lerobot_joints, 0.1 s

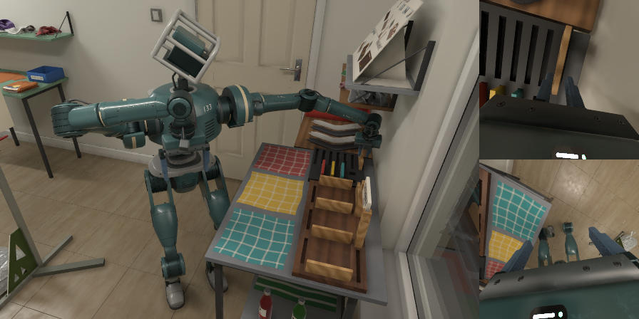R joints 122 32 -94 101 -61 98 -110, 403 -106 1101, 0 0 -100, 0 -100 0, 110. L joints 34 89 -51 46 -98 79 -82, 214 807 852, -24 22 -94, 65 76 1, 25. Torso joints 342. Base. Camera 1184 -295 1629, -77 36 -52, 41 91 2
{"right_j1.pos": 121.5, "right_j2.pos": 32.1, "right_j3.pos": -93.8, "right_j4.pos": 100.7, "right_j5.pos": -61.3, "right_j6.pos": 97.8, "right_j7.pos": -110.3, "right_grip.pos": 100, "left_j1.pos": 33.9, "left_j2.pos": 89.3, "left_j3.pos": -50.8, "left_j4.pos": 45.7, "left_j5.pos": -98.0, "left_j6.pos": 79.2, "left_j7.pos": -81.8, "left_grip.pos": 23, "t1.pos": 342.2, "forward.pos": 0.0, "left.pos": 0.0, "turn_left.pos": 0.0}

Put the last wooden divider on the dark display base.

{"right_j1.pos": 121.5, "right_j2.pos": 32.1, "right_j3.pos": -93.8, "right_j4.pos": 100.7, "right_j5.pos": -61.3, "right_j6.pos": 97.8, "right_j7.pos": -110.3, "right_grip.pos": 100, "left_j1.pos": 32.5, "left_j2.pos": 88.8, "left_j3.pos": -51.9, "left_j4.pos": 43.4, "left_j5.pos": -96.3, "left_j6.pos": 76.8, "left_j7.pos": -83.4, "left_grip.pos": 23, "t1.pos": 342.2, "forward.pos": 0.0, "left.pos": 0.0, "turn_left.pos": 0.0}
